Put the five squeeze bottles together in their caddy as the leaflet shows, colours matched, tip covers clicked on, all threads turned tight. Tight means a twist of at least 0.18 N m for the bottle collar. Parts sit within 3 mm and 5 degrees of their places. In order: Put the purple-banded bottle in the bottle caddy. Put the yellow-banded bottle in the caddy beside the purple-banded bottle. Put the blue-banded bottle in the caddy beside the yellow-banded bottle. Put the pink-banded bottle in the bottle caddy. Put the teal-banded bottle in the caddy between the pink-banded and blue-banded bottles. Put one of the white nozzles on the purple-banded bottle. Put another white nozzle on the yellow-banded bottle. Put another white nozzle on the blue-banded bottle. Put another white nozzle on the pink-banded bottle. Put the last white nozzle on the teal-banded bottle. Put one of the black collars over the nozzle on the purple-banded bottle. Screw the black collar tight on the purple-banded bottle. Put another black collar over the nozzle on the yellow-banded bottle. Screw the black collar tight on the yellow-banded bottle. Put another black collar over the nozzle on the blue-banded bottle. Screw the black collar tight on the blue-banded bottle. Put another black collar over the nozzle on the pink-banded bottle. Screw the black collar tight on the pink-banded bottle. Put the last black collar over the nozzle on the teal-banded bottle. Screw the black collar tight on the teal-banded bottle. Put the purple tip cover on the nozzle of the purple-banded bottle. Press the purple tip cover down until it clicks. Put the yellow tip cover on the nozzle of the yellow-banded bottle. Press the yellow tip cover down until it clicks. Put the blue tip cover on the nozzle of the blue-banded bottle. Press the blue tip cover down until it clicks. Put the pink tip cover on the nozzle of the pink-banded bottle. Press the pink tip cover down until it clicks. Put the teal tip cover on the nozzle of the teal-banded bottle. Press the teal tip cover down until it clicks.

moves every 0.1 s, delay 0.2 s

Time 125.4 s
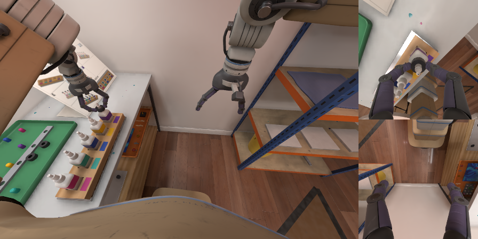C552 R535577323500600500401500511126t500426646i500574647e576502289 L407601347499600501587500549026t500522645i500479646e443513308

L501499499501559500500e496501501
L501499499501560500500e497502501
L501499498500561500500e496503502
L501499498500560501500e496500501
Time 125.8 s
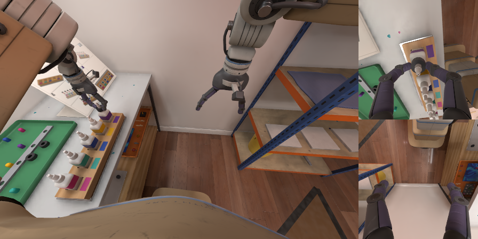C552 R535577323500600500401500511126t500426646i500574647e576502289 L407600347501600501589500454026t500522645i500479646e442512308

L501499499500560500500t500479492i500531486
L501499498500559500500t500493498i500511497e497504502
L501499498500554500500t500501500i500499500
L501499498500520500500t500503500i500497500
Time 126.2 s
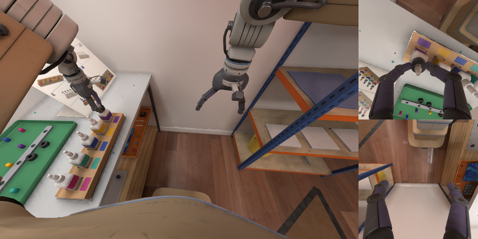C552 R535577323500600500401500510126t500426646i500574647e576502289 L408601347501600500519500402027t500522645i500479646e442513308

L501499498500483500500t500504500i500496500
L501499499500459500500e495492498
L501499498499447500500
L501498498499442500500i500497500
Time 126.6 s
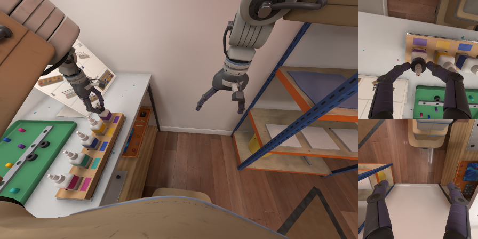C552 R535577323500600500401500511126t500426646i500574647e576502289 L408601347501600500527500404035t500527646i500475646e442512308

L500498498500441501500t500501500
L500498499500442501500
L501498499500443500500t500501500
L501498499500443500500i500499500
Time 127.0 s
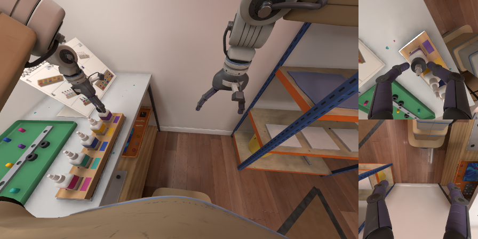C552 R535577323500600500401500511126t500426646i500574647e576502289 L407601346500600500586500449038t500528646i500473646e440509307

L501498498500442500500e497498499
L501498498500441500500t500501500e500502501
L501498498500442500500
L501498499500442500500e498501501
